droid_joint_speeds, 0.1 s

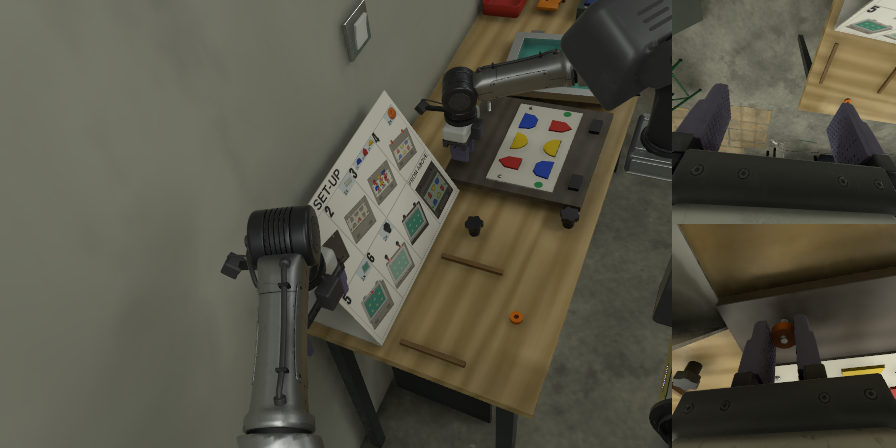R joints 66 60 -77 80 80 -80 20, 550 -460 61, 0 0 -100, 0 -100 0, 21. L joints 101 36 -83 99 101 -102 64, 521 160 341, 0 0 -100, 0 -100 0, 94. Torso joints 319. Base. Camera 169 467 1041, 43 -49 -75, -87 -46 -20

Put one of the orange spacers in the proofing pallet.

[-0.03, -0.03, 0.00, -0.04, -0.01, 0.04, 0.00, 0.88, 0.00, 0.00, 0.00, 0.00, 0.00, 0.00, -0.01, 0.00, 0.000, 0.000, 0.000, 0.00]
